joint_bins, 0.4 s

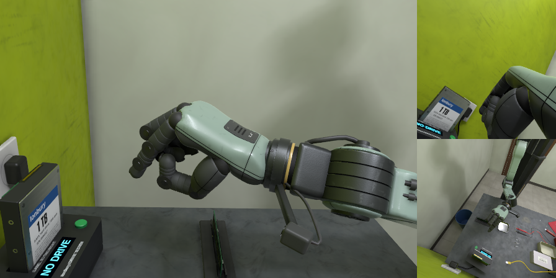R joints -55 13 98 -63 -37 56, 579 490 182, 76 31 -58, 54 22 82, 0, tips 27 53 96, 23 58 149, 7 52 90, -14 48 80. Torso joints 550. Camera 263 745 391, 59 -72 -37, -76 -65 6

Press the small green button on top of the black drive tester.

done
